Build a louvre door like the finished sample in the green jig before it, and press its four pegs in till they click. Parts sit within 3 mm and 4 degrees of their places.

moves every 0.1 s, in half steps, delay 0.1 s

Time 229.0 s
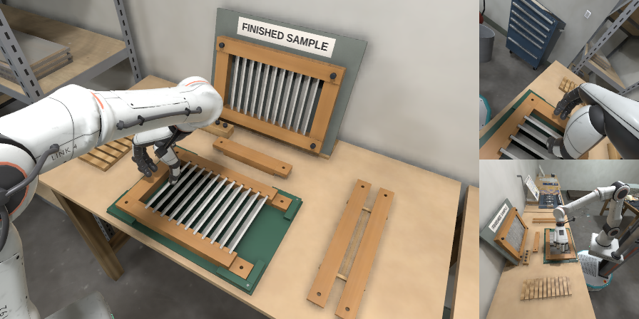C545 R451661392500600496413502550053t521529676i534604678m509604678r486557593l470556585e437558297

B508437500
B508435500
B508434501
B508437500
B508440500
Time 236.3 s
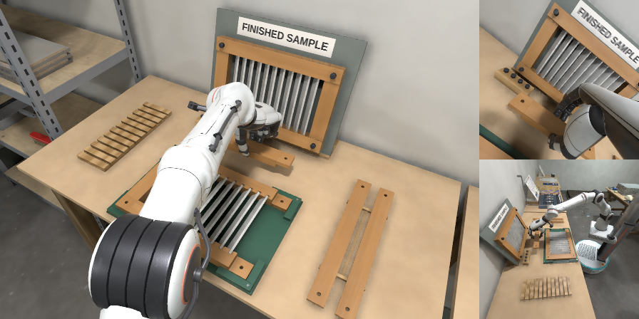C545 R509663425503600507542493590038t522537676i533596678m509596678r486559581l469559573e476578287

R508492449509472500500t501528492r500502499
R508498449508470503500
R509498451506472504500
R508498453505474502500
R507498456505474502500
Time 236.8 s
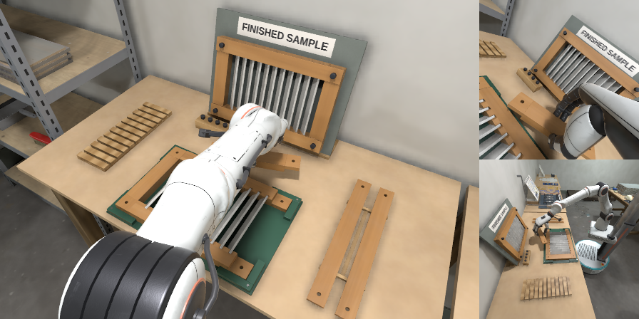C545 R511661412500599515516485598038t521537676i533596678m509596678r486561580l469559572e479569275

R507498456507474501500
R508498453508472503500
R507498447506470504500
R510500445506468504500
R509500439509462504500
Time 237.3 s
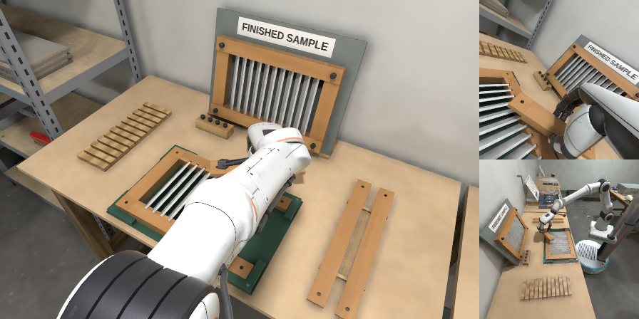C545 R512661400496598521490478597038t521537676i533596678m509596678r486561580l469559572e483565267

R511500429510454506500
R514498421511450508500
R515500418508448512500i499486497
R516500418506446512500
R517500419506448512500
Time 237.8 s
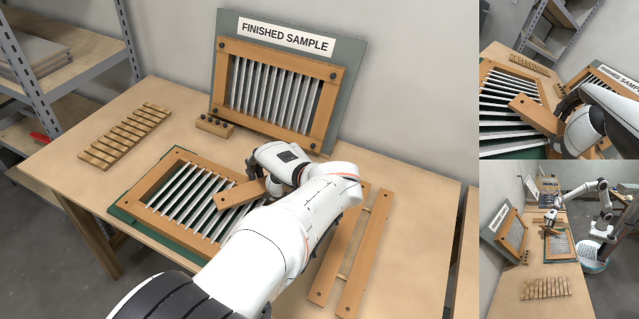C545 R515661381481594527452467581038t521537676i533596678m509597678r486561580l469559572e493567265

R516502420506448512500
R514504426505450513500
R513508437502458513500
R509514451501468511500
R504518469499478507500
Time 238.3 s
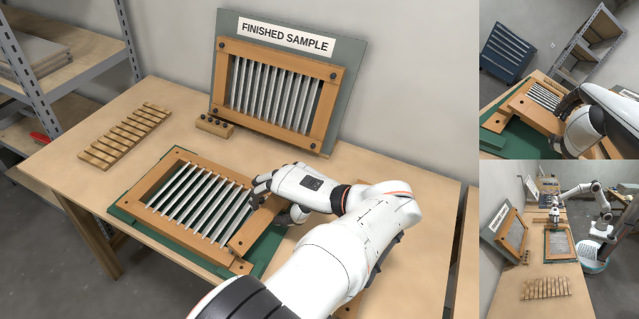C545 R518662363463590523426457552038t521537676i534596678m509597678r486561580l469559572e504575268

R502516486
R499510494497496504500
hold
hold
hold
